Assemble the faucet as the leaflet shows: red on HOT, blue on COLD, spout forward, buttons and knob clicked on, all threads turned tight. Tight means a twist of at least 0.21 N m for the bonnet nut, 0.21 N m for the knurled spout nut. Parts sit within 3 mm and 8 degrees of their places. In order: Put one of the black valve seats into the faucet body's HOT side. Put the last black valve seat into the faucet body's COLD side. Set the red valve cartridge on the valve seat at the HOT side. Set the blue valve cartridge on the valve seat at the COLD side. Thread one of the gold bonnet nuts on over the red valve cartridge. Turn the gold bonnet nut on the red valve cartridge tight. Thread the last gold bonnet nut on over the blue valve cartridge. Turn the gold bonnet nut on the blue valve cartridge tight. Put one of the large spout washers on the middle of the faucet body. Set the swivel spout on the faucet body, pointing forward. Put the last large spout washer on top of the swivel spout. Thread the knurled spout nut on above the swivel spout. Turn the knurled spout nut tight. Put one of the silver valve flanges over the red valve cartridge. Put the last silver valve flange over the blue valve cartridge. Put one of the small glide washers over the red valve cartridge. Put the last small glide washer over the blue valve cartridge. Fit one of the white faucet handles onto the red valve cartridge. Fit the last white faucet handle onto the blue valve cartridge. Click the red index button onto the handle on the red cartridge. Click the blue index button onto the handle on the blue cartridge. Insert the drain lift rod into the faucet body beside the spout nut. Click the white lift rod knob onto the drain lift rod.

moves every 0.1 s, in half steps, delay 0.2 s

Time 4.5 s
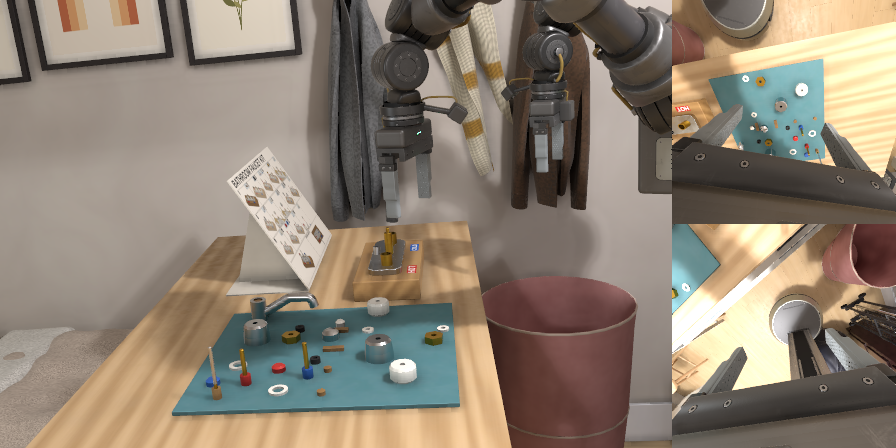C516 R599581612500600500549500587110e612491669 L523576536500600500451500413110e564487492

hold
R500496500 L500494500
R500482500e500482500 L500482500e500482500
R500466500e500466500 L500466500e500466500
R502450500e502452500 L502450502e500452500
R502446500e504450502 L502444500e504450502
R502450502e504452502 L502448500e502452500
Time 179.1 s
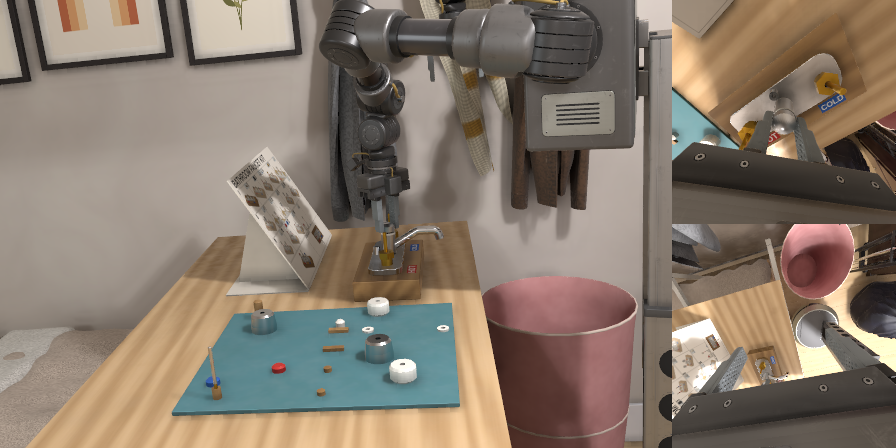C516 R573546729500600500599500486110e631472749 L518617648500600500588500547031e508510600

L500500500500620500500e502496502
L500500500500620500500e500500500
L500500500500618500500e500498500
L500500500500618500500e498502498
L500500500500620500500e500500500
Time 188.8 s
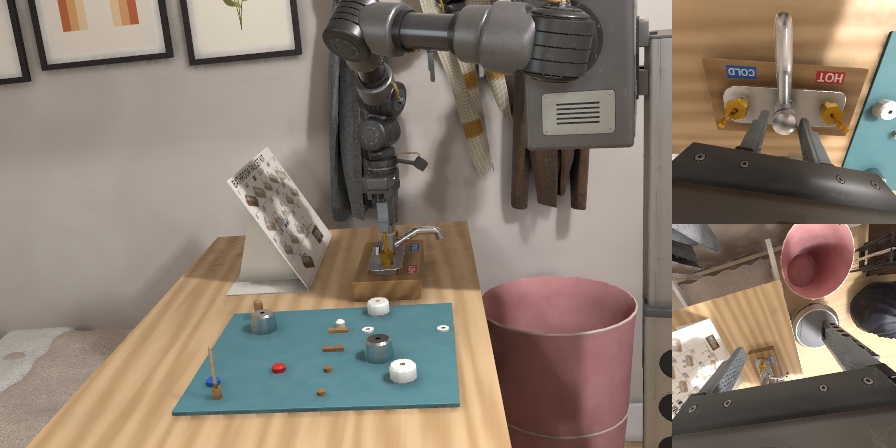C516 R574546729500600500599500486110e631472749 L518617649500600500474500403042e510506603

L500502498500388500500
L500502500500382500500
L500500500500380502500
L500500500500382502500
L500500500500382500500
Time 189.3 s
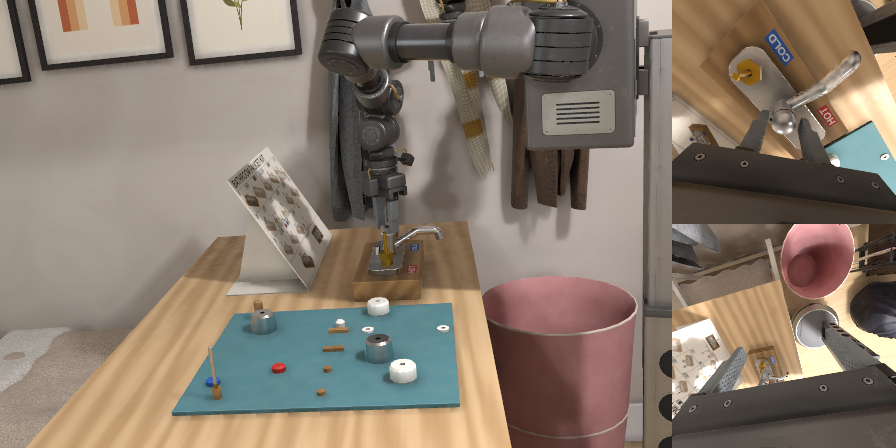C516 R573546729500600500599500486110e631472749 L518617648500600500567500426042e506514598

L500500500500382500500
L500500498500382500500
L500500498500382500500
L500500500500382500500e498514494
L500500500500382500500e500502502
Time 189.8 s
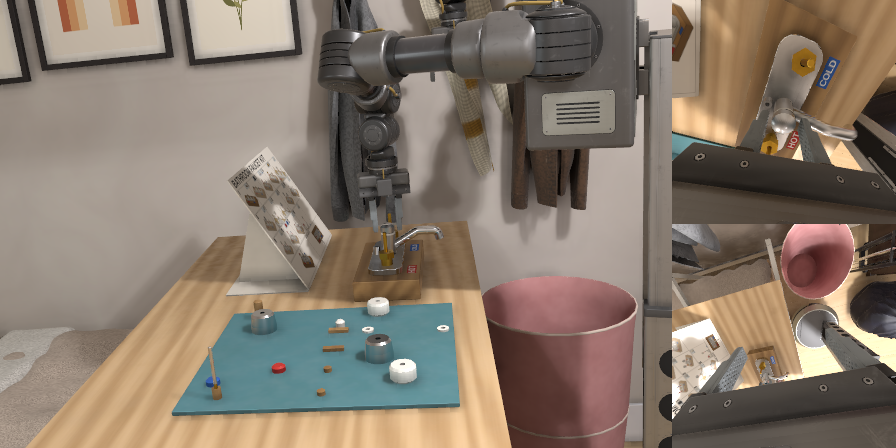C516 R574546729500600500599500486110e631472749 L518617648500600500598500519042e504522595

L500500500500382500500e500496502
L502502500500384500500e500502500
L500498500500382500500e500498502
L500498498500382500500e500498502
L500500498500382500500e500500502
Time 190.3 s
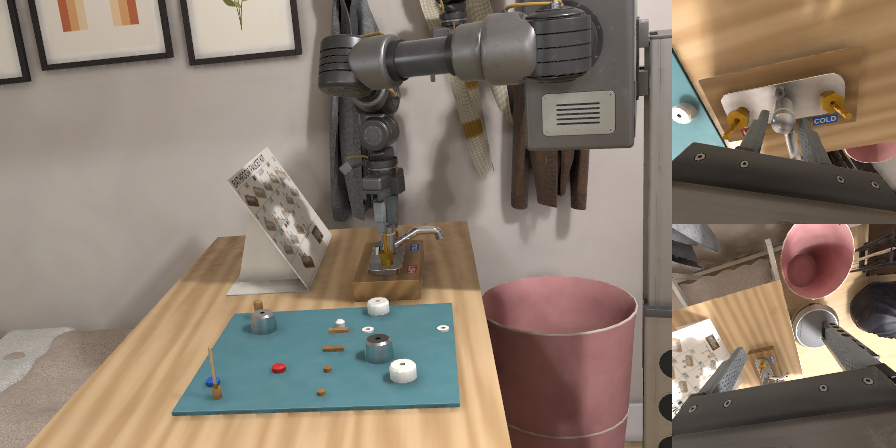C516 R574546729500600500599500486110e631472749 L518617648500600500535500594042e504523595

L500500500500382500500e500502498
L500500500500382500500e500502502
L500498500500380500500e500500502
L500500500500382500500e500504500
L500500500500382500500e500504502
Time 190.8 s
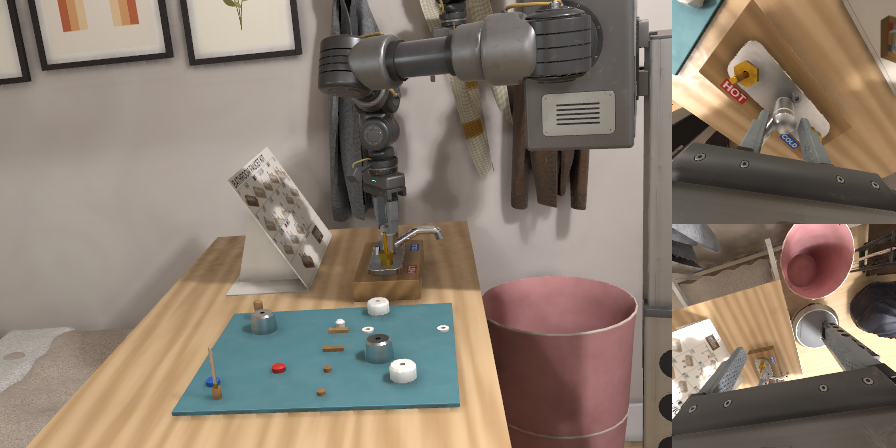C516 R574546729500600500599500486110e631472749 L518617648500600500447500585042e504523595

L500500498500382500500e502492504
L500500498500380500500e500498502
L500498500500382500500e502496500
L502502500500384498500e500504500
L500496502502400500500
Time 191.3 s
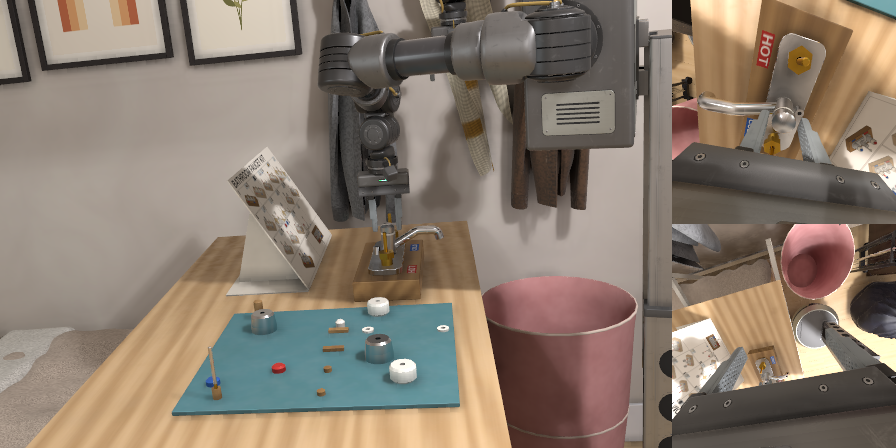C516 R574546729500600500599500486110e631471749 L518618648499600500400499498042e504522595

L502504498500424500481
L500498500500454500500
hold
hold
hold
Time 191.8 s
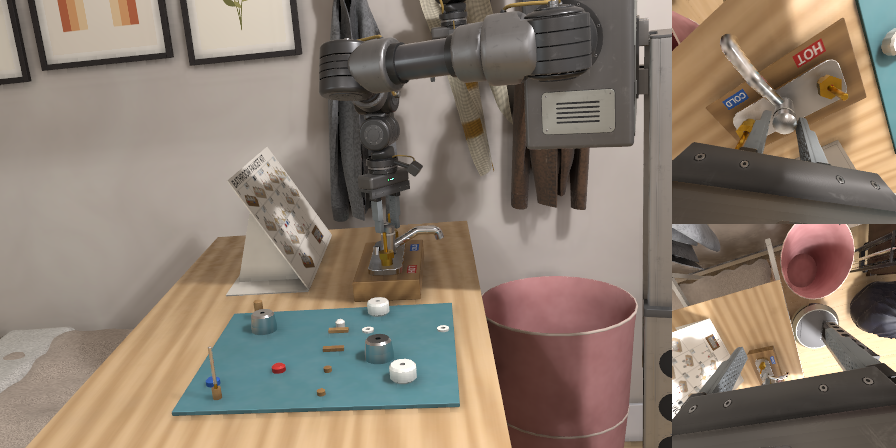C516 R573546729500600500599500486110e631471750 L518617648500600500423500436031e504525595

L500500500500520500500
L500500500500546500492
L500500500500578500500
L500500500500602500500e501472510
L500500500500616500500
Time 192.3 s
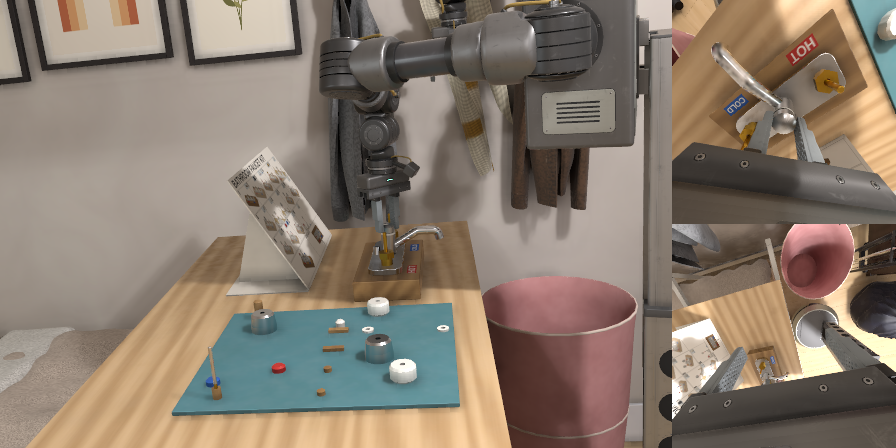C516 R574546729500600500599500486110e631471750 L518617648500600500412500453031e504524595

L500500500500618500500
L500500500500618500500e509468513
L500500500500618500500
L500500500500618500500
L500500500500618500500e511468513
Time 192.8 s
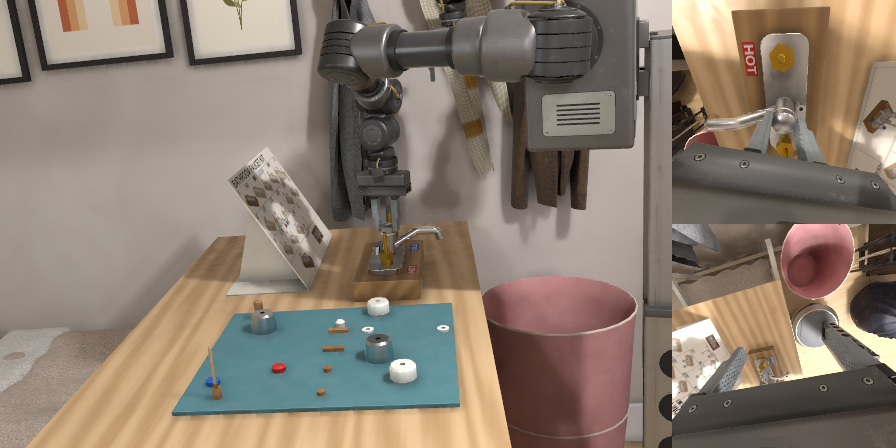C516 R574546729500600500599500486110e631472749 L518617648500600500412500548031e505517597

L500500500500618500500
L500500500500616500500e506486506
L500500500500618500500e502494502
L500500500500620500500e500498500
L500500500500620502500e500500500
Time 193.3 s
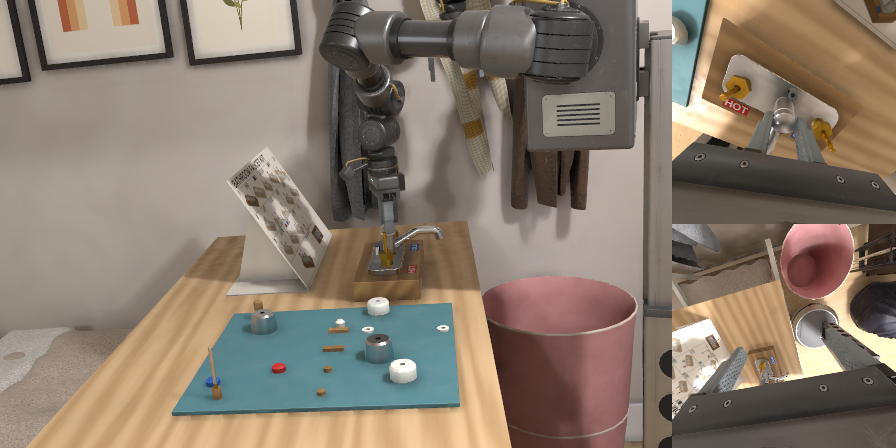C516 R574546729500600500599500486110e631472749 L518617648500600500495500600031e507510600

L500500500500618502500
L500500500500618500500e498502498
L500502500500618500500e498502498
L500500500500618500500e498504498
L500502500500618500500e498502498
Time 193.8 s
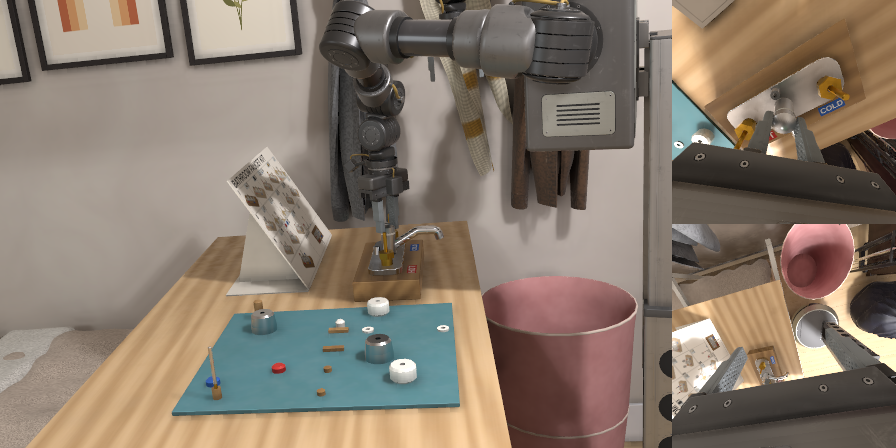C516 R574546729500600500599500486110e631472749 L518617648500600500588500547031e507510600

L500502500500618500500e500498500
L500502500500618500500e500500500
L500502500500620500500e498502498
L500502500500618500500e498502498
L502502500500618500500e500502502
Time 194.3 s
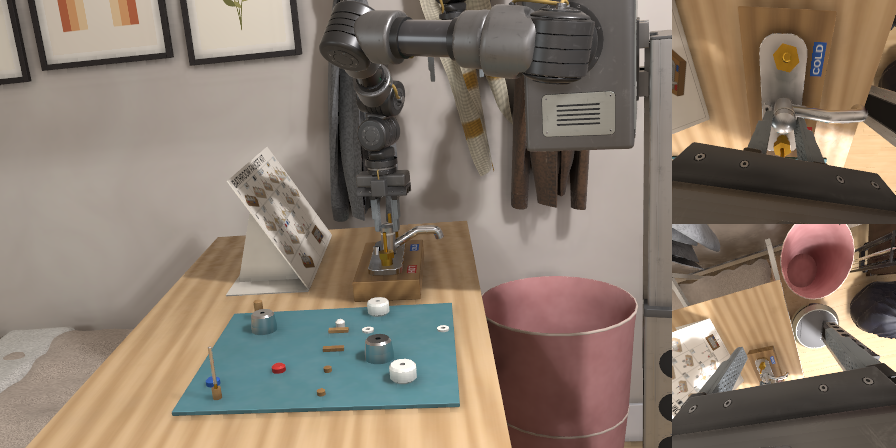C516 R574546729500600500599500486110e631472749 L518617648500600500591500458031e508510600

L502502500500618500500e500498500
L502502500500620500500
L502502500500618500500
L502502500500602500500
L502502500500576500500
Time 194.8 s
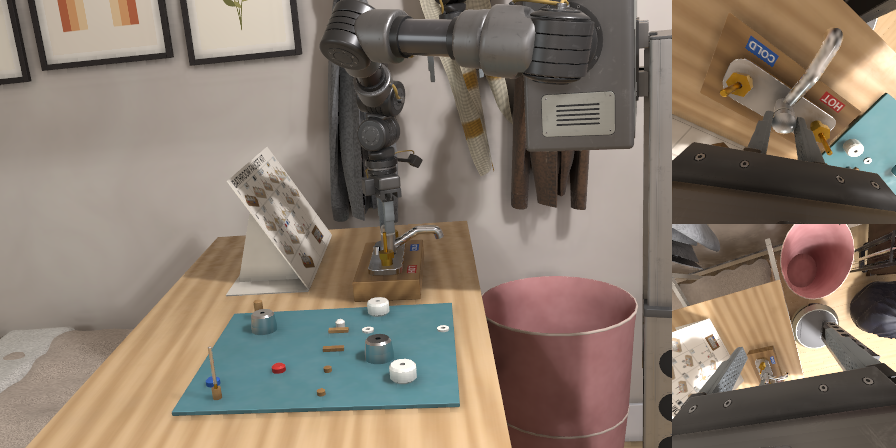C516 R573546729500600500599500486110e631472749 L518617648500600500502500400031e509508602

L502500500500546500500
hold
hold
hold
L502500500500500500511
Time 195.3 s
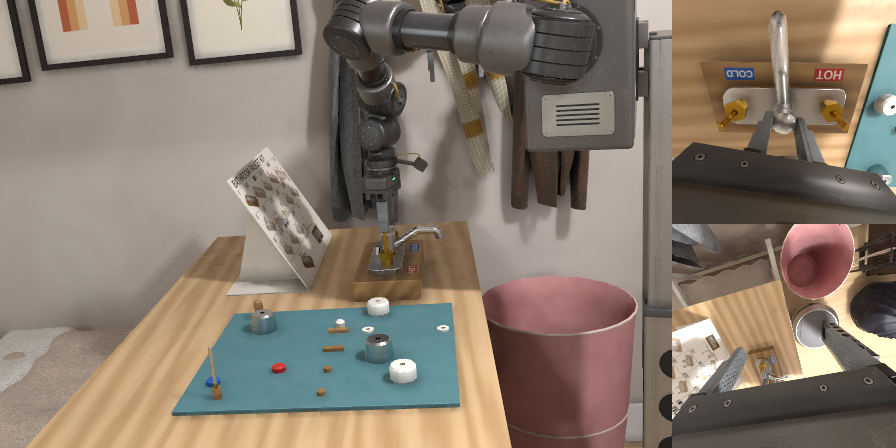C516 R573546729500600500599499486110e631472749 L518617648500600500465500406031e510505603

hold
hold
hold
L498500500500492500500
L498500498500472500500
L498500498500444500500
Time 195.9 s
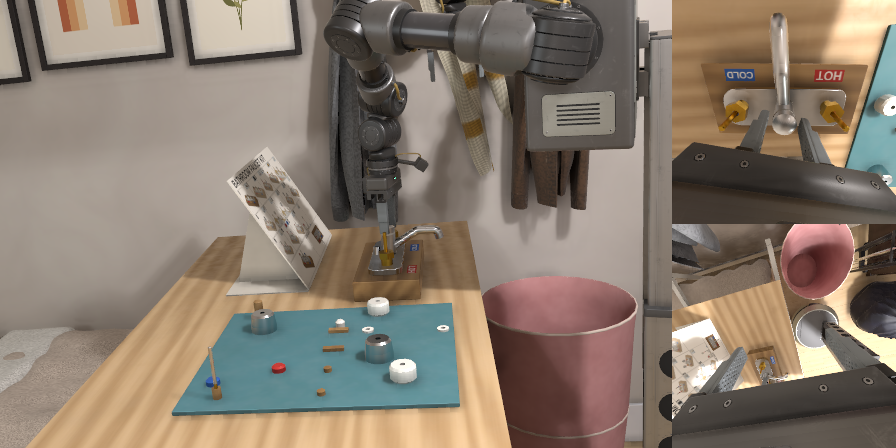C516 R574546729500600500599500486110e631472749 L519618648500600500465500406042e510505603

L500500500500414500500
L500500500500392500500
L500500500500382500500
L500500500500380500500
L500500500500380500500
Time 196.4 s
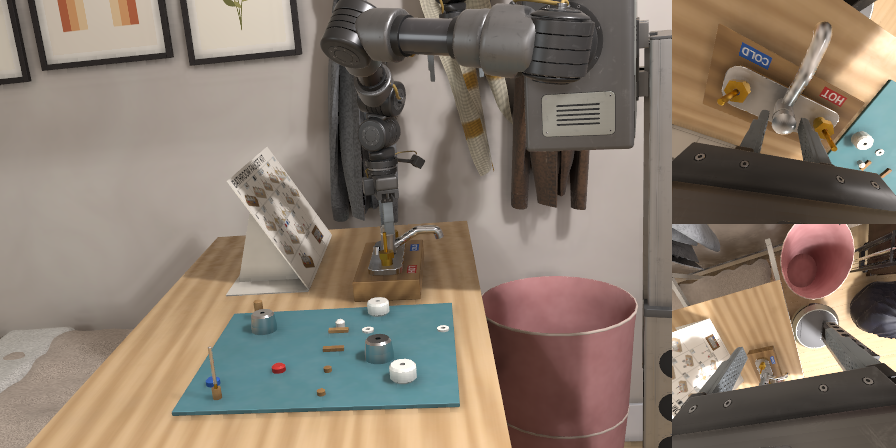C516 R574546729500600500599500486110e631472749 L518618648500600500520500402042e508510601

L500500498500380500500
L500500498500380502500
Re500500502 L500502500500380502500e494526492
L500502500500378500500
L500500500500378500500
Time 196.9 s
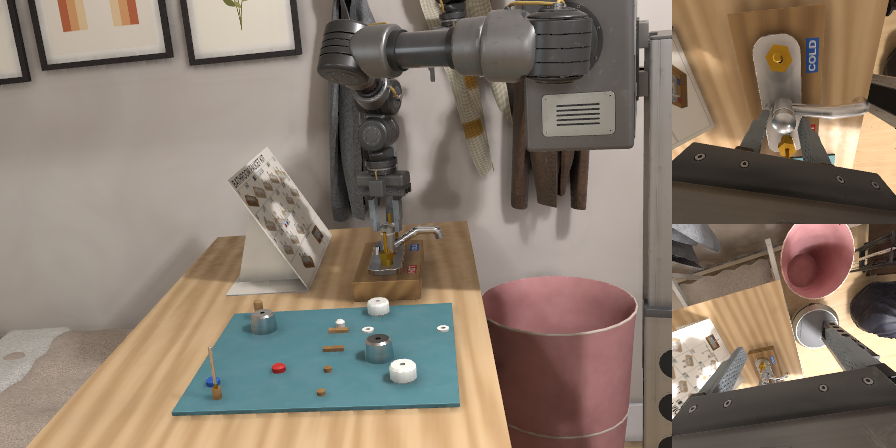C516 R573546729500600500599500486110e631472749 L518618648500600500597500476042e504519597

L500500500500380500500
L500500500500380500500e498512500
L500500500500380500500e500502498
L502498498500384500500e500494502
L500498500500404500500
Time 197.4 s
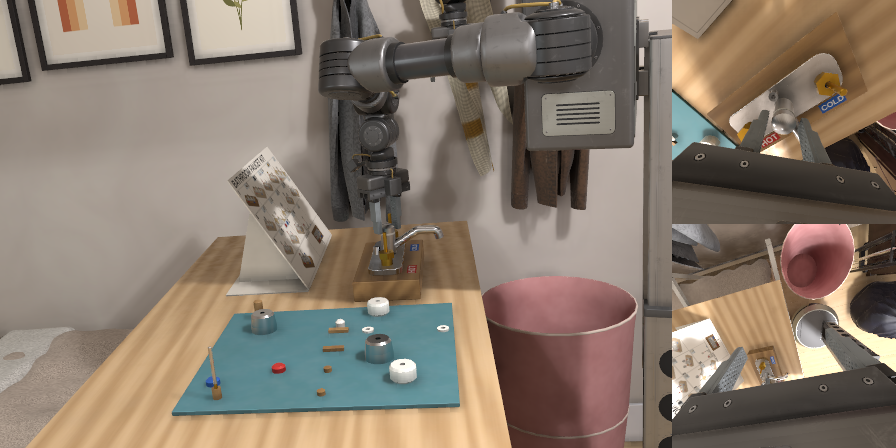C516 R573546729500600500599500486110e631472749 L518618648500600500577500564042e504524595

L500502500500432500481e500506500
L500500500500464500500
hold
L502500500500498500500
L502500500500506500500
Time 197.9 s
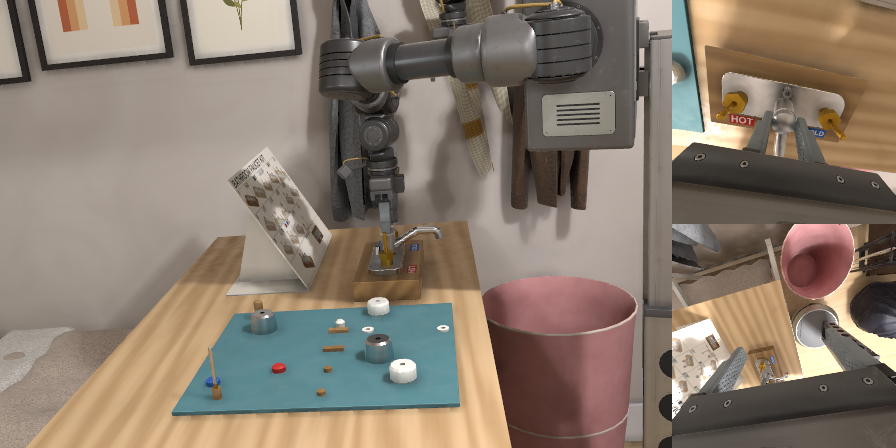C516 R574546729500600500599500486110e631472749 L518618648500600500515500599031e503524595

L502500500500528500500
L502500500500556500500
L502500500500586500500
L502500500500606500500
L502500500500616500500e507466512
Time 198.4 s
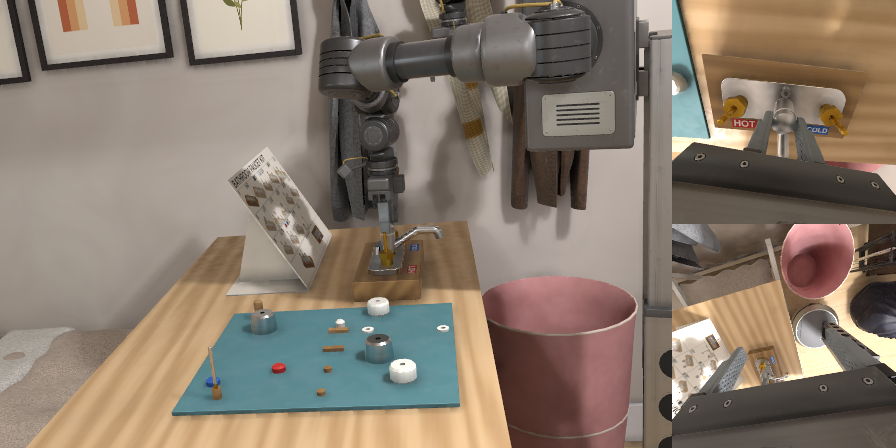C516 R573546729500600500599500486110e631472749 L518618648500600500532500595031e504523595

L502500500500620500500
L502500500500618500500
L500500500500618500500
L500500500500618500500
L500500500500614500500
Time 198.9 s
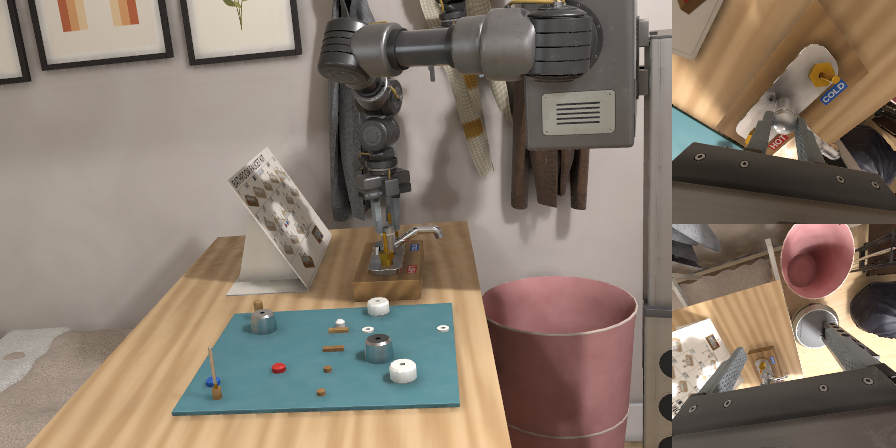C516 R573546729500600500599500486110e631472750 L518618648500600500596500527031e505516598

L500500500500594500500
L500500500500572500500e502494502
L500500500500554500500
L500500500500544500500
L500500500500536500500
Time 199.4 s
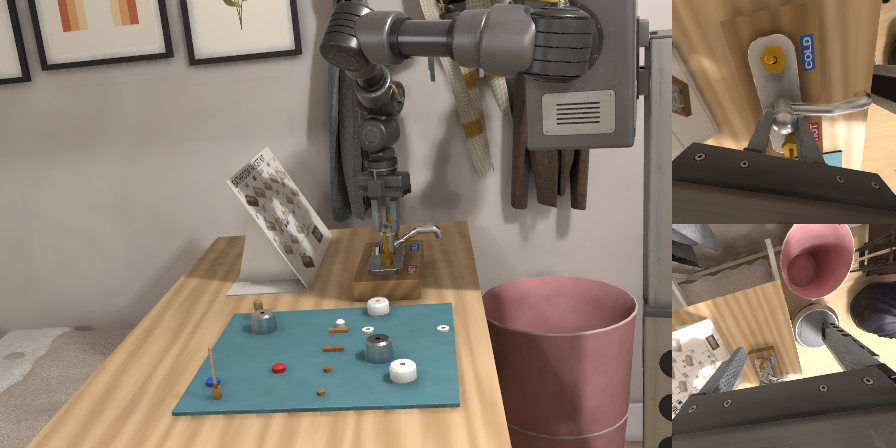C516 R574546729500600500599500486110e631472750 L518618648500600500583500444031e507511600

L500500500500532500500e498506498
L500500500500528500500e494514494
L500500500500526500500
L500500500500526500500
L500500500500524500500
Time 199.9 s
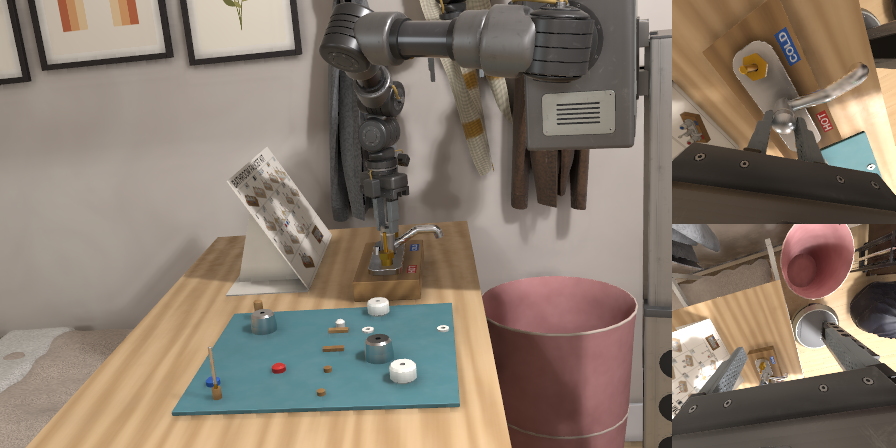C516 R574546729500600500599500486110e631472749 L518618648500600500559500420031e507511600

L500500500500518500500
L500500500500512500500
L500500500500510500500
L500500500500510500500
L500500500500510500500
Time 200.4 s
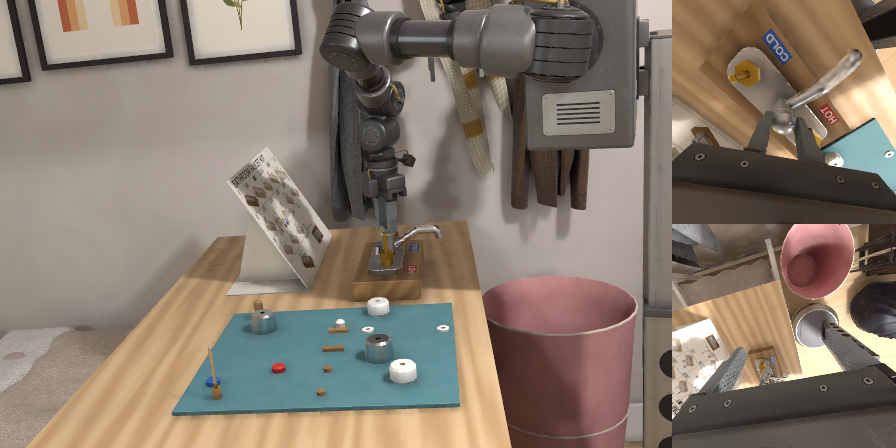C516 R574546729500600500599500486110e631472749 L518618648500600500547500412031e507510600

L500500500500510500500
L500500500500510500500
L500500500500510500500
L500500500500508500500
L500500500500510500500
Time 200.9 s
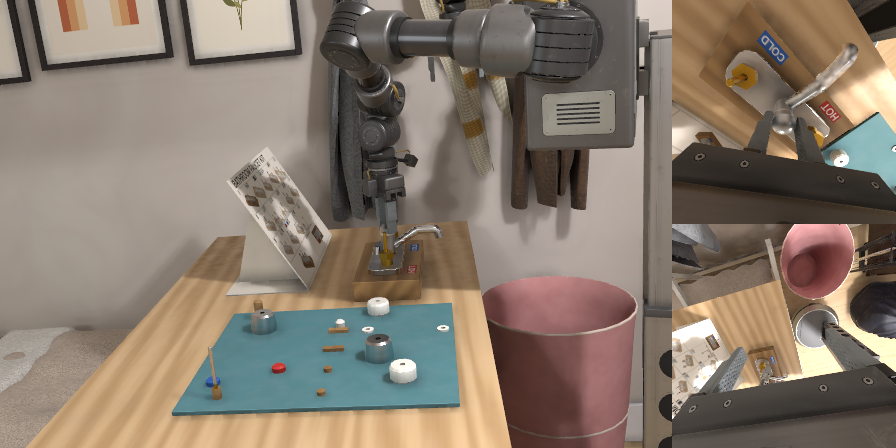C516 R574546729500600500599500486110e631472749 L518618648500600500540500409031e508510601

L500500500500510500500
L500500500500510500500
L500500500500516500500e494508494
L500500500500522500500e492514492
L498500500500524500500
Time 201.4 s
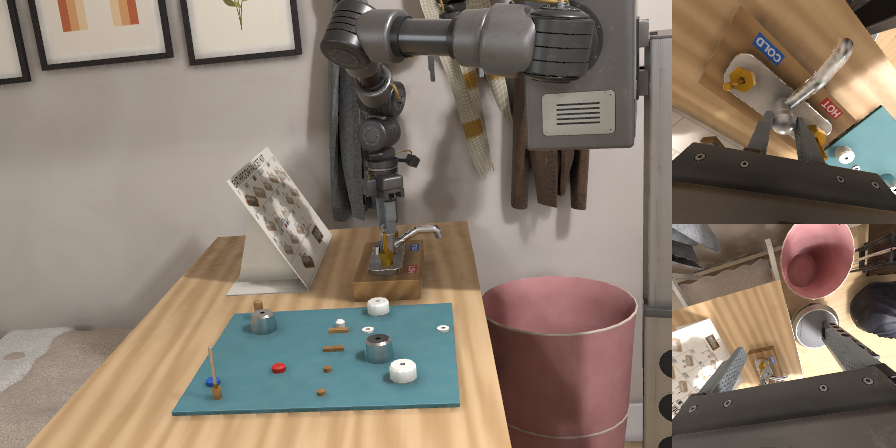C516 R574546729500600500599500486110e631472749 L518618648500600500533500406031e508510601

L498500500500524500500
L500500500500520500500
L500500500500498500500
hold
hold
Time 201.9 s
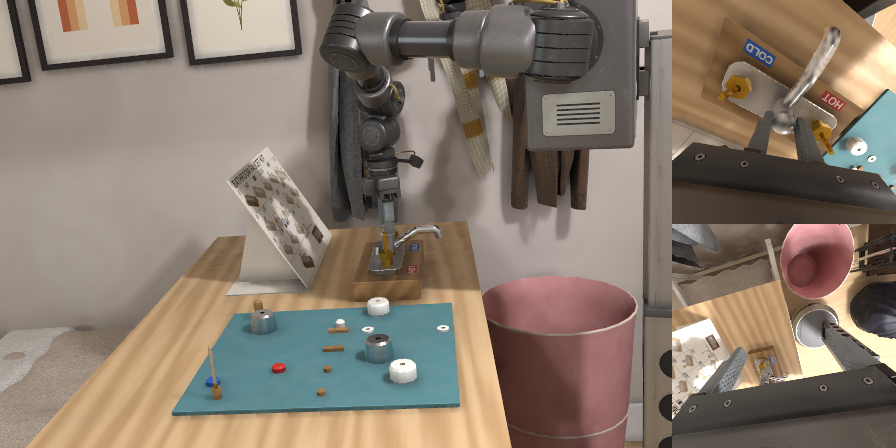C516 R574546729500600500599500486110e631472749 L518618648500600500517500401031e507511600

hold
hold
L500500500500514500500
L500500500500526500500
L500500500500526500500
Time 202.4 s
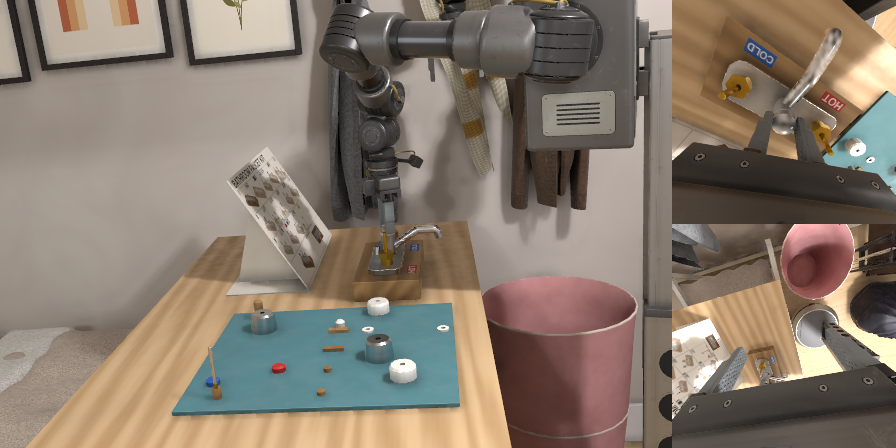C516 R574546729500600500599500486110e631472749 L518618648500600500519500402030e507511600

hold
hold
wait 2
L500500500500502500511
hold
hold
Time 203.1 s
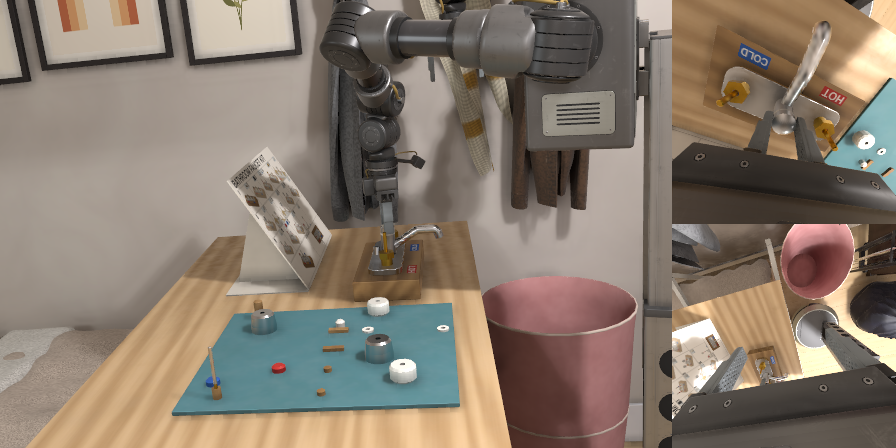C516 R574546729500600500599500486110e631472749 L518618648500600500507500400030e508510601

hold
hold
hold
L500476500
L498452498
L485442485500494500500
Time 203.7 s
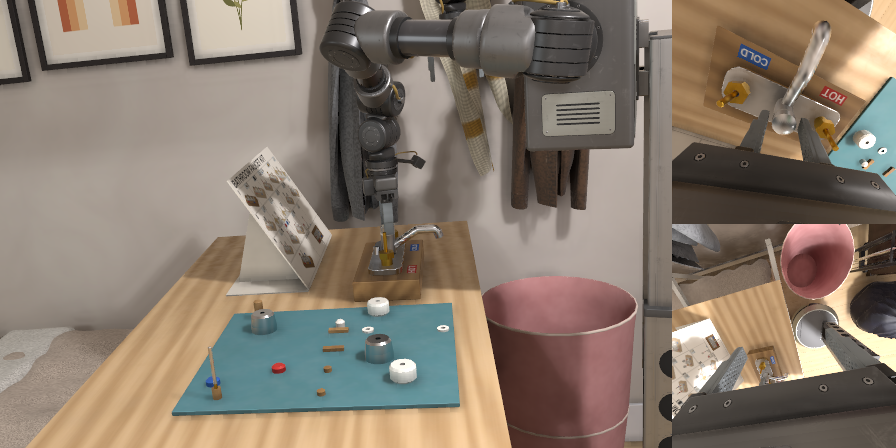C516 R574546729500600500599500486110e631472749 L518618648500600500507500400042e508510601

L468452468500484500500
L441474445500460500500
L420496426500436500518
L410516417500420500500
L412524419500412500500
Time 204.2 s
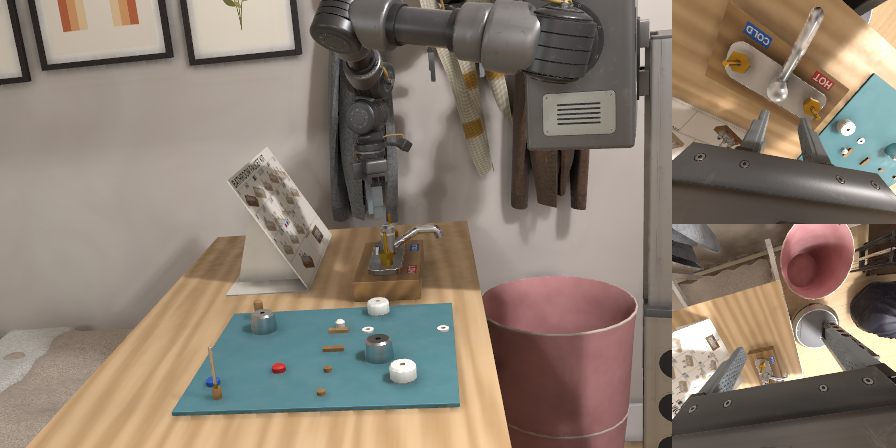C516 R574546729500600500599500486110e631472749 L510607641500600500525500403042e504502593

L420528426500408500500
L426526430500408500500
L427526432500410500500
L427526432500410500500
L425526432500410502500
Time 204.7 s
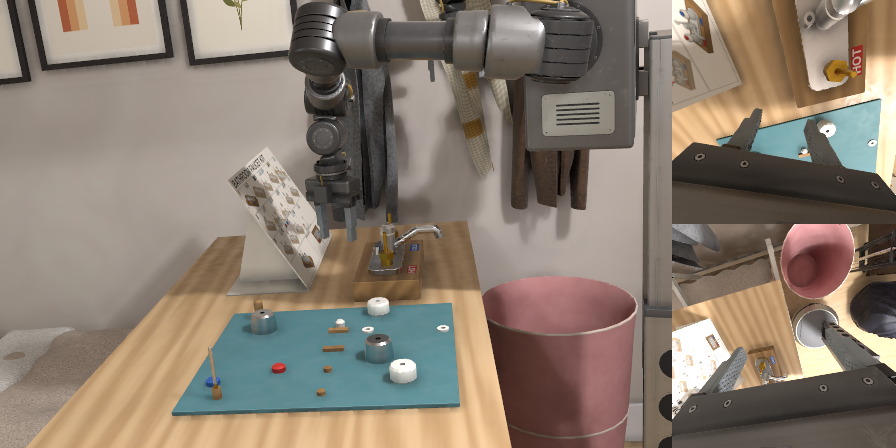C516 R574546729500600500599500486110e631472749 L488614620501600500589500455060e493511568

L424526428498408502500
L422526426498408500500
L420528426500410500500
L418532424500416502500
L418534426500426502500
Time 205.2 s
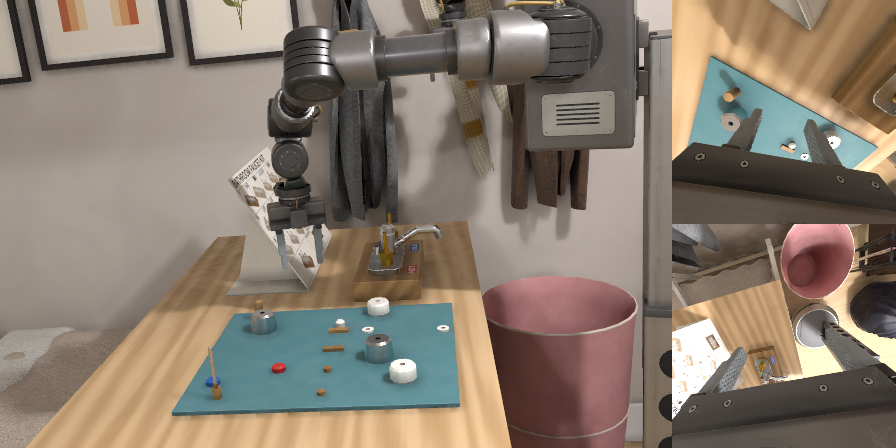C516 R573546729500600500599500486110e631472749 L470620604501600500597499525060e491518557

L429536434500450502500
L445536447500472500500
L466532468
L481526483
L492516494
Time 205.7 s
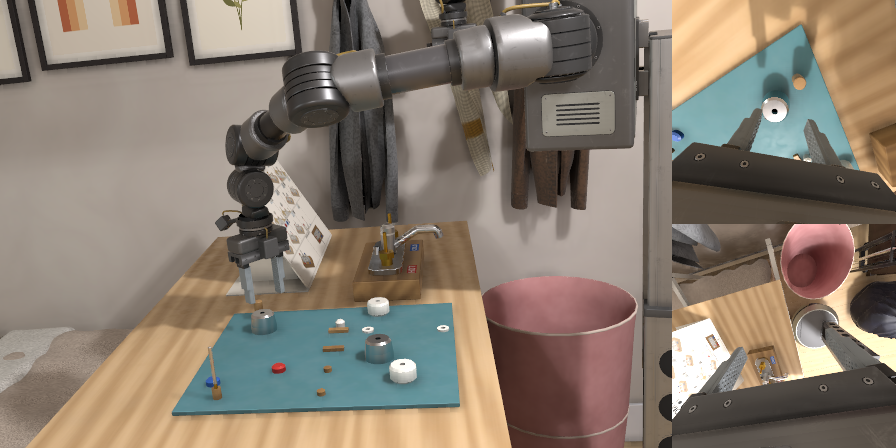C516 R573546728500600500599500486110e631472749 L453629588501600500575499566060e491528550

L496506498500500502500
hold
hold
hold
hold
